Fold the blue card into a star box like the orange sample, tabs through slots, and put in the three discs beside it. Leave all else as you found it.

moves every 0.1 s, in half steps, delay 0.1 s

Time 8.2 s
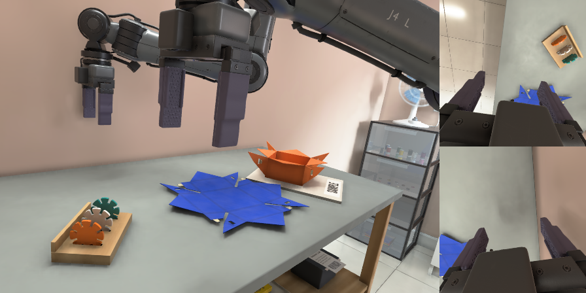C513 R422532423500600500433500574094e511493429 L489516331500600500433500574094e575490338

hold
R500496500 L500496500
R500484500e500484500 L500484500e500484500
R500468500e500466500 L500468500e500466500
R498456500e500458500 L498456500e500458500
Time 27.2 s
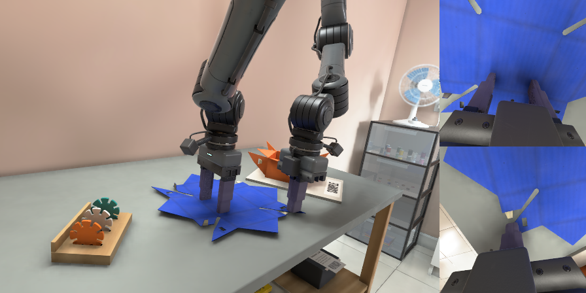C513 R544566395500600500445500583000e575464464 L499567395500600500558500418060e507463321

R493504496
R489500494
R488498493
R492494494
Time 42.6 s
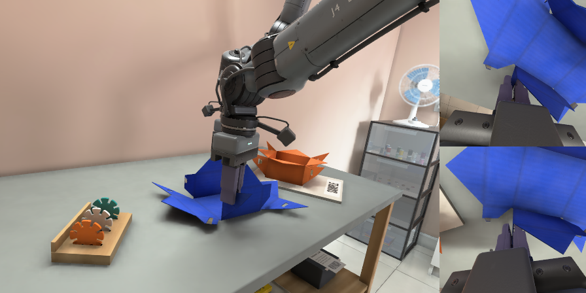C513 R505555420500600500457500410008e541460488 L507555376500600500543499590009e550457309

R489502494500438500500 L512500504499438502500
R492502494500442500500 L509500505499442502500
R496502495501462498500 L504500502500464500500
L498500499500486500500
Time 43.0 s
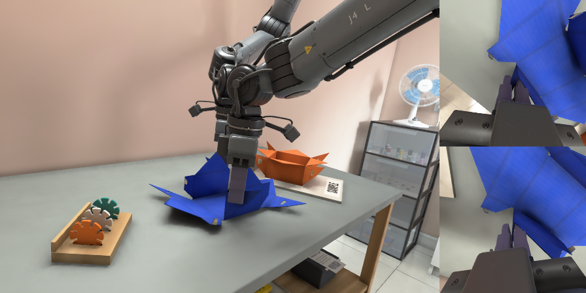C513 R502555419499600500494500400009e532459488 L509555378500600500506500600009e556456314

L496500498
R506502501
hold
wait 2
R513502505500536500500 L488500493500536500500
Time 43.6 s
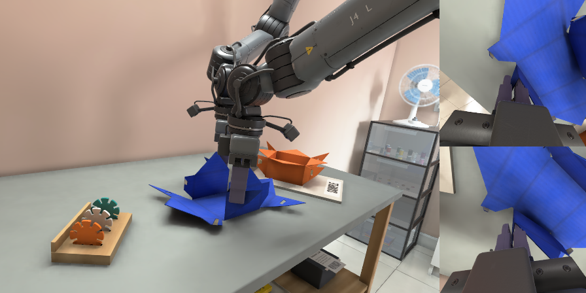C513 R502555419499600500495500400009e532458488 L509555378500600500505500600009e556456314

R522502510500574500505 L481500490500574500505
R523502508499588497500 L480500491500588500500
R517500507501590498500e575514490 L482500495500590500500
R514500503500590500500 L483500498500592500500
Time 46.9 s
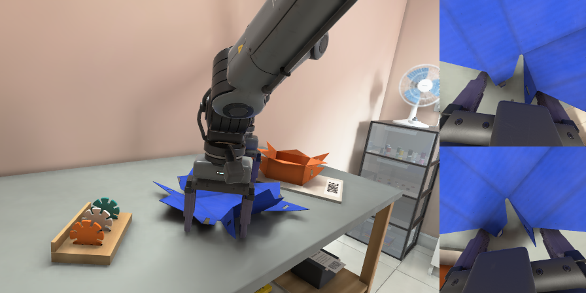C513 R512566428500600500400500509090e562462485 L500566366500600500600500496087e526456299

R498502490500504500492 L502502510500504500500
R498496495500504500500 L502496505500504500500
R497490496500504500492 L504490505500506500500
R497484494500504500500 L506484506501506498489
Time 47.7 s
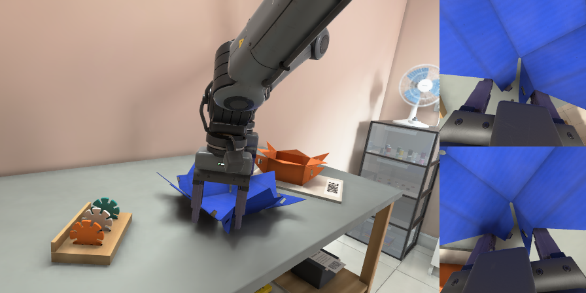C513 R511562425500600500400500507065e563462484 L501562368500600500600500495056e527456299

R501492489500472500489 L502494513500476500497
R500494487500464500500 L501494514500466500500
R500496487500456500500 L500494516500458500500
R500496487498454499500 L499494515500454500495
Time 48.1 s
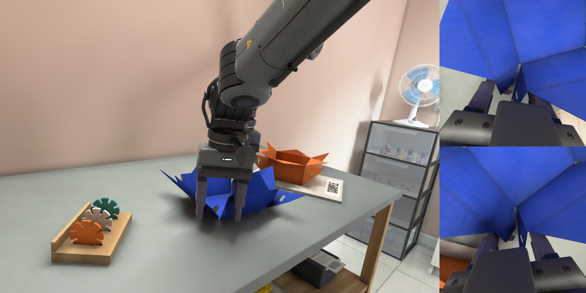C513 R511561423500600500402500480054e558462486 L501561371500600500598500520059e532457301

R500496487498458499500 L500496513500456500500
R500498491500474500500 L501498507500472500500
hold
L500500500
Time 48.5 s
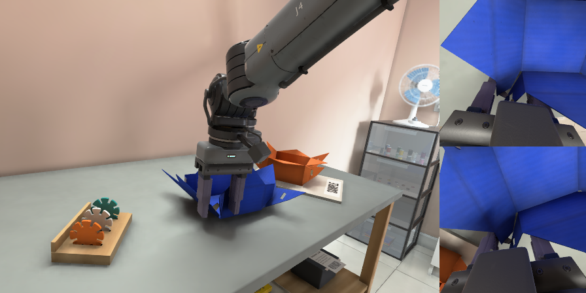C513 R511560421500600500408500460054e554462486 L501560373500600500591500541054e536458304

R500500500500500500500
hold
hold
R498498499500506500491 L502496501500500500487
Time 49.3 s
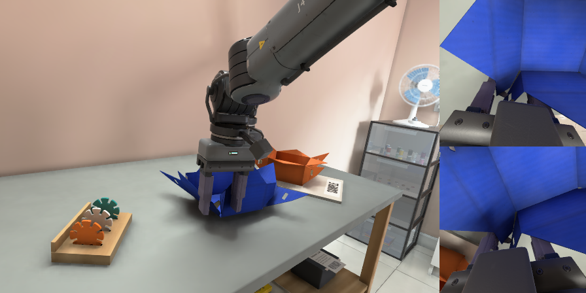C513 R511559421500600501406500467040e556462485 L502558373500600500593500538048e536457303

R492490489499502502485 L508494511501504498476
R496496491 L506494510501504498500
R495496493500500500493 L505494507500504500494
R494494490 L505496507500504500500
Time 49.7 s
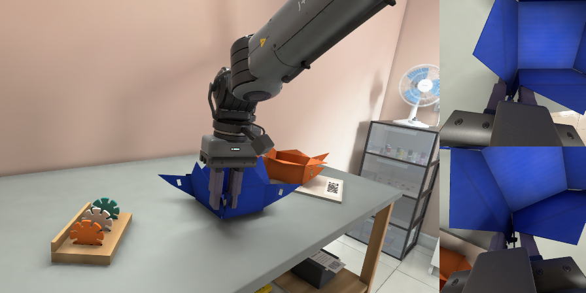C513 R510558419500600501405500468019e555463484 L503557374500600500594500535019e536457303

R494496490 L505498507502504501500
R494496490 L506498510502504501500
R494496490 L504498509500506500500
R495498493497502501500
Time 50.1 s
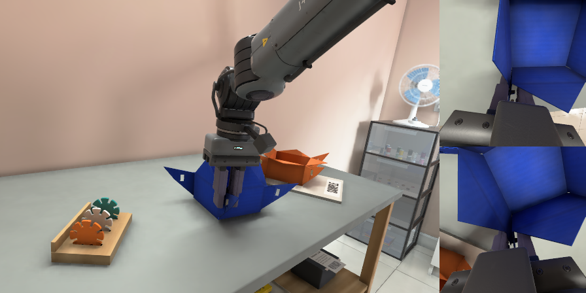C513 R509557418500600501405500468019e555463483 L504557375500600499595500532019e535457303

hold
hold
R500498496500500500500
hold
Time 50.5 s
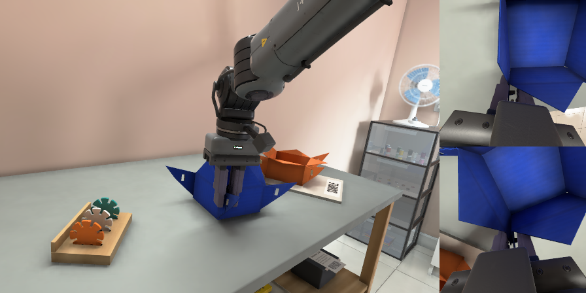C513 R509557418500600500405500468019e555463483 L504557375500600499595500532019e534457303

hold
R498500504500500500511 L504498497503500499511
R496494507 L504494493
R499468506500502500500 L500470491500502500500
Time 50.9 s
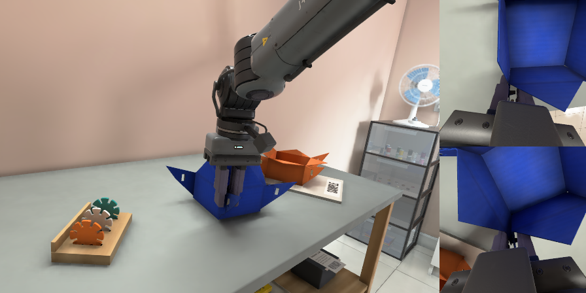C513 R509556418500600500405500468021e555463483 L505556375500600501595500532024e535457302

R504442505500508500500 L493444496500506500500
R521440502500528500500 L481442497500524500500
R539452498500550500500 L465454497498544499500
R550470495500564500500 L454472501498554499500
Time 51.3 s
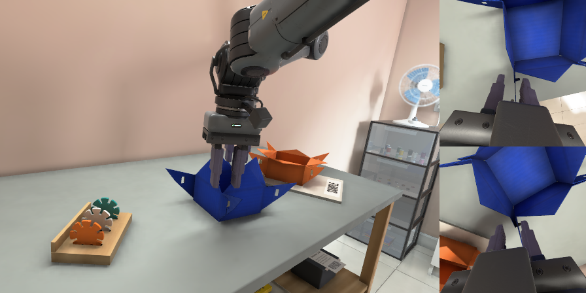C513 R513544419500600500401500489030e566462485 L500544374500600500599500514030e537455300

R553486490500568500500 L451486510500558500500
R552496483500570500500 L450496514500560500500
R550498474500570500500 L448498520500560500500
R547500466500570500500 L452500526500560500500
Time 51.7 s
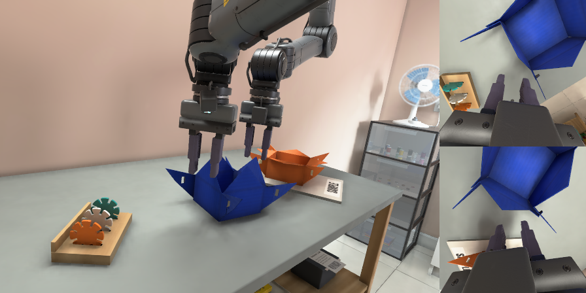C513 R525542415500600500409500541030e571460488 L489543377500600500595500468030e530459306

R544500460500570500500 L455500533500560500500
R538500454500570500500 L459500539500560500500
R534500450500570500500 L462500546500560500500
R527502444500570500500 L468500551500560500500
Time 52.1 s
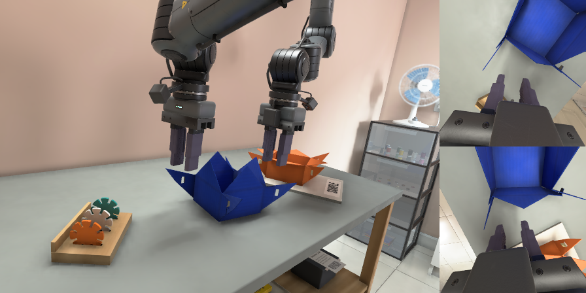C513 R533543405500600500444500583030e569462483 L480543386500600500570500429030e518462315

R522504442500566500500 L473502551500556500500
R514510453500550500500 L481510540500542500500
R506514472500530500500 L490516527500526500500
R505510487500514500500 L498510512500512500500
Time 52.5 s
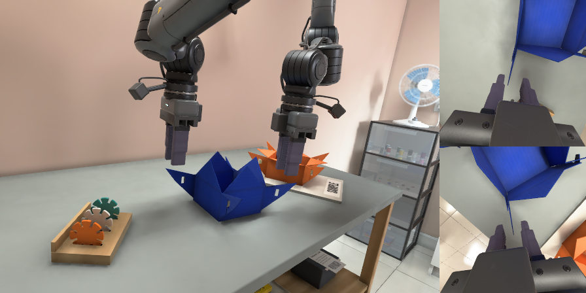C513 R537545395500600500479500598030e569464473 L476545394500600500543500410030e507463322

hold
hold
hold
R506518506494498511500 L502512501500502500500
R512536511487496520496 L502526501500504500496
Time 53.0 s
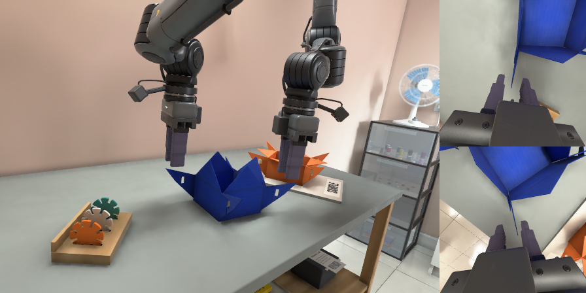C513 R537545394499600499481500598030e569464474 L476545395500600500542500409030e506462322

R510548512490498515500 L502540501
R502552501495498504492 L498550499499500502492
R494544494 L496544495
R495532497500500500474 L498532499502500501473
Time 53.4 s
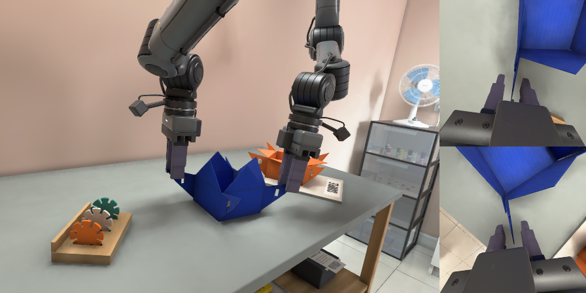C513 R538556396490599494479504598022e573463473 L476555395499600499540499408022e501461323

R500518500 L503518504
R500508500 L500508500500500500500
hold
hold
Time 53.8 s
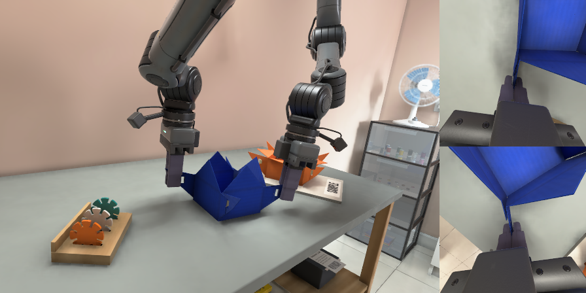C513 R538559395490599494479504598005e573463472 L476558395500600500540500408005e501461323

R496502507505480496500 L506504494498486504500
R492500514510460490500 L510502490496472507500
R485498519512448486500 L514500487495462509500
R482496520513440484500 L515500485495456509500
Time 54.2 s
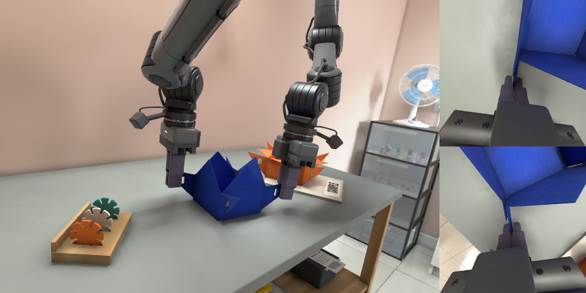C513 R537558397495600496461502592005e569464474 L476557394497600499552500415005e504462321

R478496520511438483500 L517500484494454511500
R474496518509440482500 L519498485496456512500
R479498514508454486500 L517498489497468510500
R484496509507472490500 L514498491496482507500
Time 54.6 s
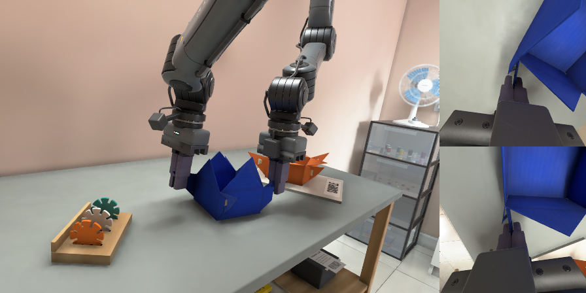C513 R533557401507600503424503565005e565465473 L479557391492600496578504437005e509462318

R491496504506494494500 L507498499496500503500
R497498501505516498500 L501500503496516500500
R504498493506536501500 L496500507494534499500
R508498489506548501500 L493500512492548498500
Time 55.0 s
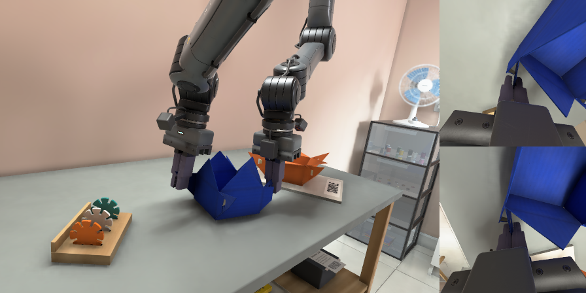C513 R533557401509599506424503565005e566465471 L479557391491599495576504435005e507462319

R508498486508554502500 L493500517492554498500
R506498485508554502500 L493500517492556498500
R503500481506556501500 L496500516492556498500
R500500482506556501500 L498502517494554499500
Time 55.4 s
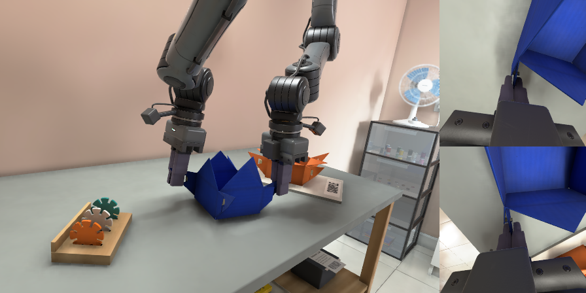C513 R536557397509599506454499589005e568465467 L476557395491599494546499411005e499461324

R500500482505554503500 L501502519496554495500
R500502484503554506500 L502504517498556492500e474496523
R498504483501556512500 L504506518498556490500e477496522
R495504484498554512500 L507506517500554487500
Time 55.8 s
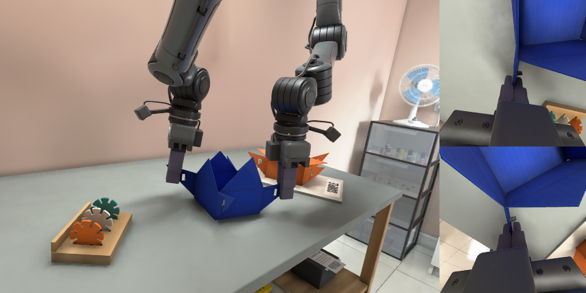C513 R537557392508600504491496600005e571465461 L474557400491600496509497400005e492459328

R494504486498548512500 L508504515502548488500
R496504491499540511500 L508504511501538489500
R496504498501524507500 L507504504500524491500
hold
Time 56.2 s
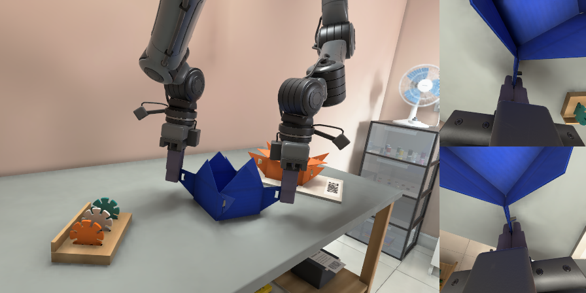C513 R537558389503600500522499597005e574464458 L475558403497600499478499402005e488458331

hold
R500500500500500500500 L500500500500500500500
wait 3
R502500501500500500515 L500500500500500500515
hold
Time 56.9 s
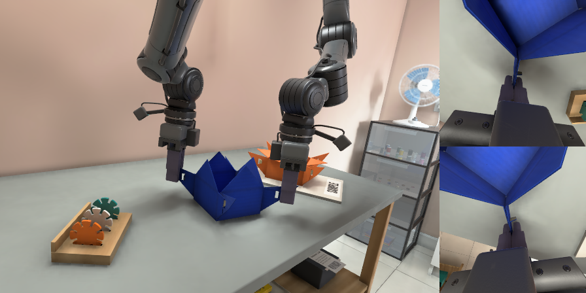C513 R537558388503600500523499597005e574464458 L475558404497600500477500403005e488458331

hold
R500500500
hold
hold
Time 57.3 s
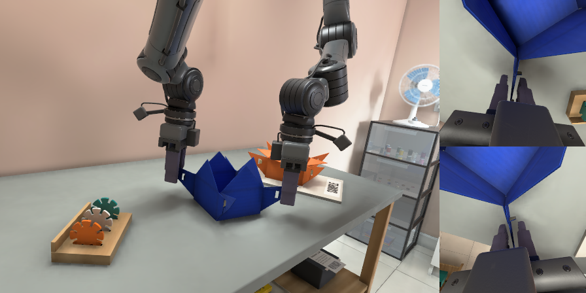C513 R537558389503600500523499597020e575464458 L475558404497600500477500403020e488458331

R500498500 L500498500
R498476504501502503500 L504476497497500496500
R497450510503498504500 L504450493497498496500
R500440525502478501500 L500440479500480500500
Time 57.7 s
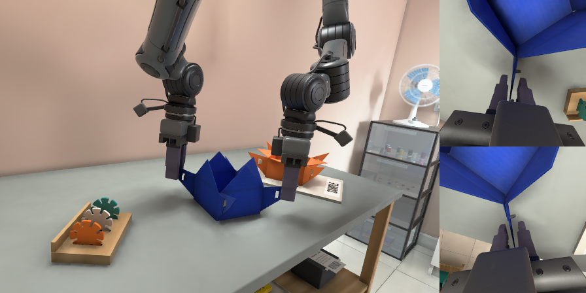C513 R537552390501600501523499597020e573464462 L475552403499600499477499403020e489458330

R503444540500456500503 L495444459500456500503
R501462553498442499500 L500460445500442500500
R496482559498434499500 L504480441500434500500
R489492560500430500500 L512494439500430500500
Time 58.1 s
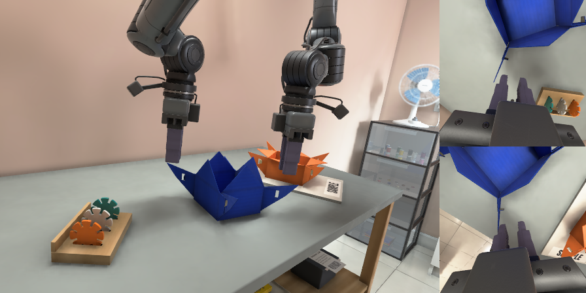C513 R537543400501600500482500598023e570463478 L475543392499600500518500402020e498460319

R482496559500430500500 L516498440500430500505
R477498556500430500500 L521498443500432500500
R473498551498430499503 L528500447500432500500e569498455
R466500547498432499500 L534500450500432500500
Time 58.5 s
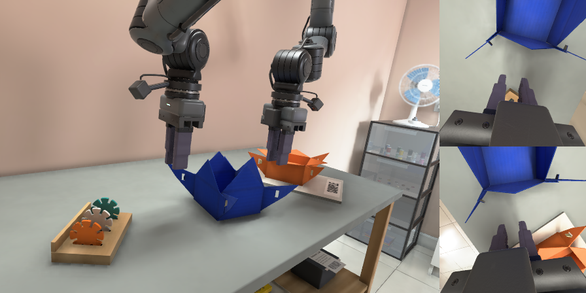C513 R532542413501600500433500575026e572460488 L480542380499600499565500424025e511460309

R464500546500432500500 L538500454500432500500
R455500542500432500500 L542500459502432501500
R452500535500432500500 L547502464502432501503
R450500526500430500500 L551502468500432500500
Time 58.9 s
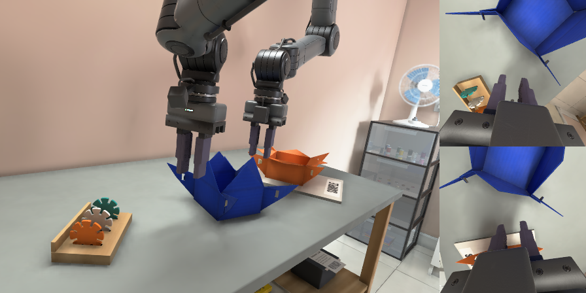C513 R522542422501600500405500531026e573459490 L489543371499600500595500468025e526456299

R447500524500430500504 L553500476500432500505
R442502519500432500500 L554500484500432500500
R444504511500434500500 L555502486500434500500
R456508506500448500500 L545508492500448500500
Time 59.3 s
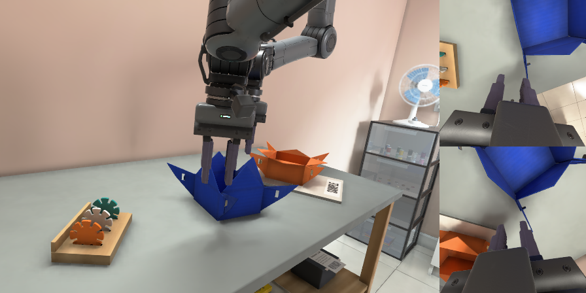C513 R510543426500600501402500478026e567461487 L501543366500600500598500520030e536452293

R471514503500466500500 L529514497502468501500
R485512503500482500500 L513512500502484501500
hold
hold
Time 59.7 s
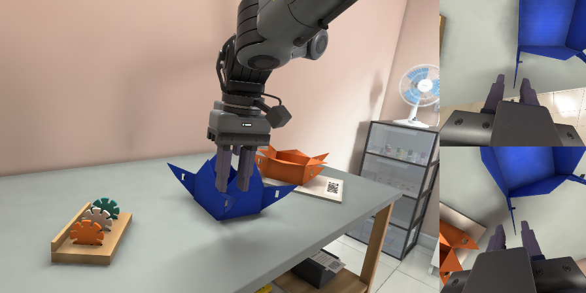C513 R506545426500600501407500462030e562462486 L505545366500600500593500536030e537450291

hold
L500500500
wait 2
R497512501498496499500 L504512502498496499500
R495526504498490499496 L507526504498494499496
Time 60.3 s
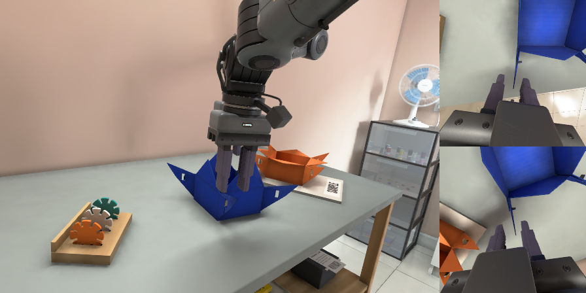C513 R506546426500600500408500461030e562462486 L506546366500600500593500537030e537451292

R495540504 L504540505500496500500
R499550502498498499492 L502550501500498500492
R500546500 L501544498
R500532500500500500470 L500532500500500500470
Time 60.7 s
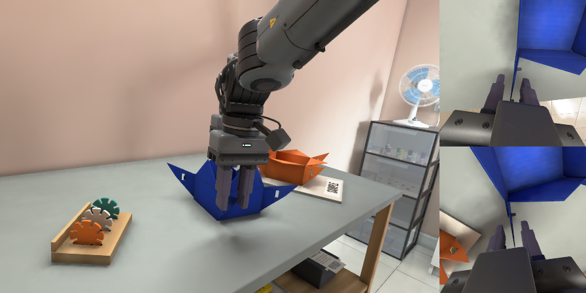C513 R505556427501600499409500458022e556462487 L506556366500600499592500538022e535453295

R501518498 L499518502
R500508500 L500508500
R502506501
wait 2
R508506502500516500500 L495506497500514500500
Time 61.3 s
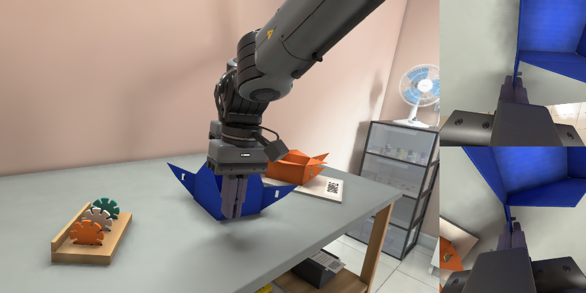C513 R505558427501600499409500458005e555462487 L506557367500600499592500538005e534454296

R515506506500532500500 L488506496500530500500
R522506505502546501500 L482506495500544500500
R527506505502556501500 L477506497500554500500
R529506502503562499500 L476506498500558500500
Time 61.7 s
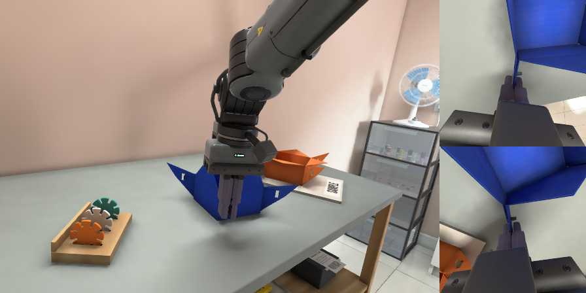C513 R508558428500600499401500483005e562461487 L503558366500600500599500514005e527453294

R528504499503560499500 L477504501498554499500
R522504496503548499500 L480504503498544499500
R516504495503536499500 L486504504498534499500
R509504496502520501500 L494506503499518502500
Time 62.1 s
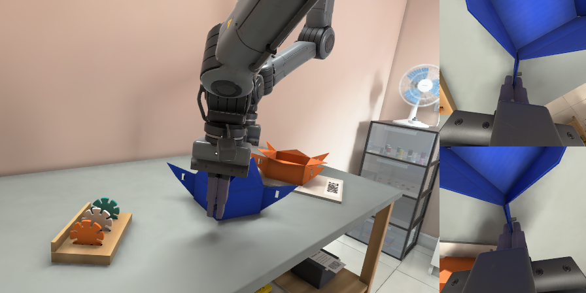C513 R513558428500600499403500522005e570461485 L499558366500600501597500477005e520453294

L499506502499506502500
hold
hold
R501504498501502498511 L502506501498500499511
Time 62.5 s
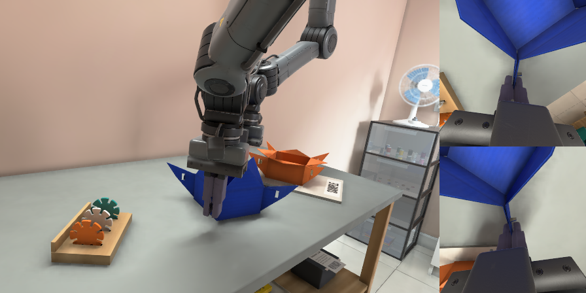C513 R514558427499600500404500527005e570461486 L498558366500600501596500472005e519453294

hold
hold
hold
hold
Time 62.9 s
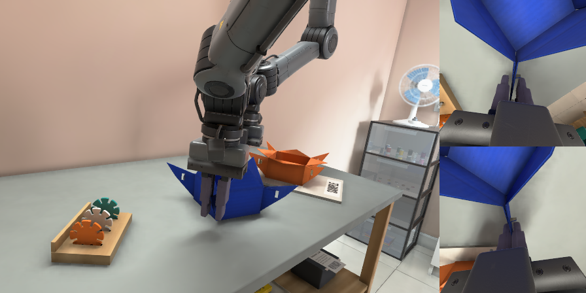C513 R514558427500600499404500528013e570461485 L498559366500600500596500472016e519454295

L498498499
R499486502 L499482502
R499458502 L500456500
R498428499500498500500 L504430500500498500500
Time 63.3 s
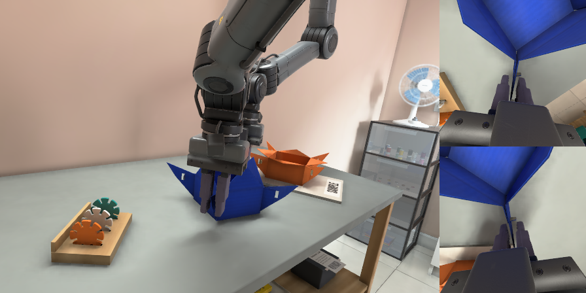C513 R514554427500600500404500528016e571461486 L498554366500600500596500472016e520453293

R496406495498494499500 L508408502502494501500
R480412487495480497495 L521412511505480503495
R456440472489458494500 L543440525511460506500
R446468460485444494492 L552468539515444506492
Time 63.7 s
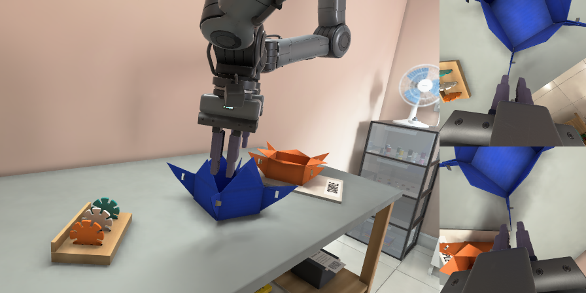C513 R509536424502600495401503511012e579461475 L504536369497600505599503489016e527449288

R450488453482440495500 L548486546519440503500
R463496451481438497494 L540496553521440502492
R472500446479440500500 L528502554521438502500
R482504452483450502500 L515506544518448500500
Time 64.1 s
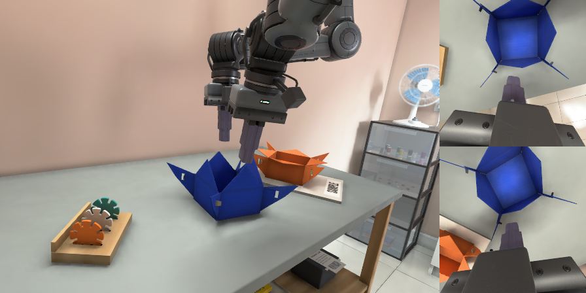C513 R500535413509598483407503465000e572465453 L512535380491598516594503535000e527448287

R494512469488466501500 L505510532513466500500
R497512485493482501500 L502512517507482499500
L501506507503492499500
R501502498500498500500
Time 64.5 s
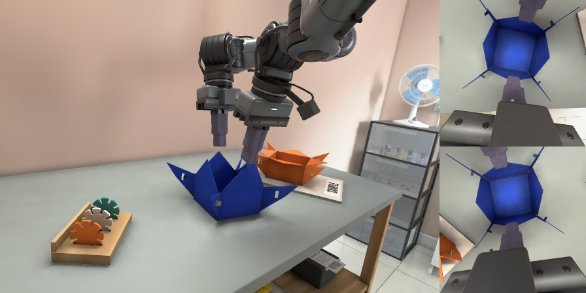C513 R499536408512597479414500449000e568465451 L513536385488597521586500551000e530450290

hold
hold
R500506500500502500500 L498508499500502500500
R501512498500504500500 L496514498500504500500
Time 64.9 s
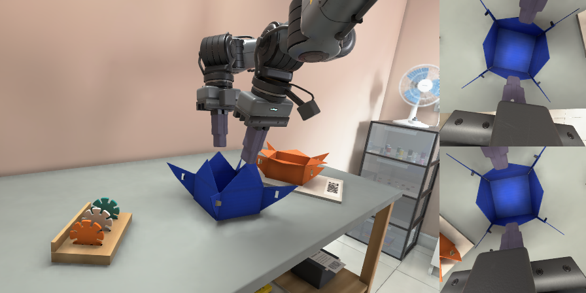C513 R499537408512597479414500449000e567465452 L513537385488597521586500551000e530450290

R500514500 L496514498
R498514499 L500512500
R497510505 L503508495
R494506511 L508508489
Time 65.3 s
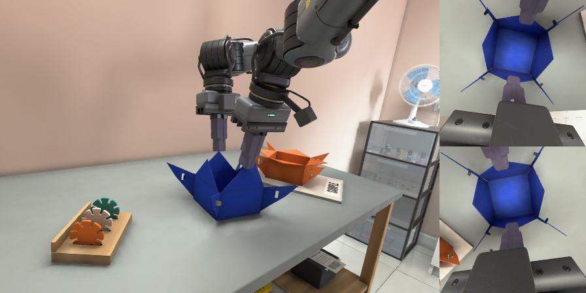C513 R499539409512597479413500450000e566465454 L513539385488597521587500550000e530450290

R492508516 L513510480
R489510521 L516512474
R488514523 L516516474
R488516523 L515518476
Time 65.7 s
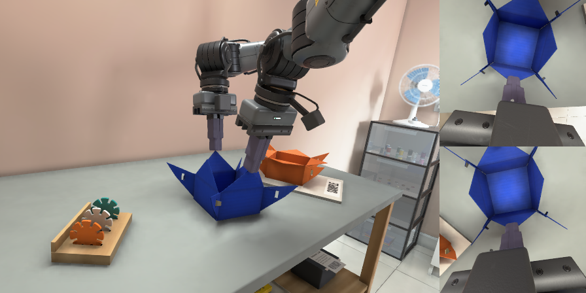C513 R496540413512597479413500450000e565466454 L515540380488597521587500550000e530448287

R489520521 L514522478
R491522518 L512524482
R492524516 L508524486
R493526512 L506526489
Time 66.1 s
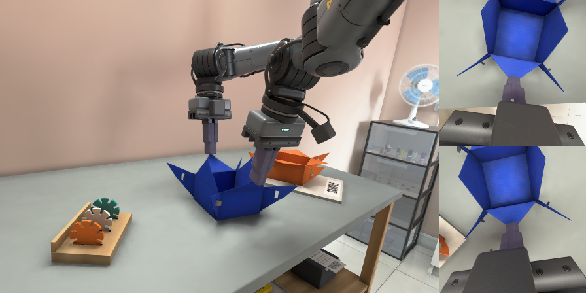C513 R494545417512597479413500450000e562466458 L518545375488597521587500550000e531447286

R496528512 L505528491
R496526507 L506528492
R498528504 L505528496
R499528502e493500510 L501528498
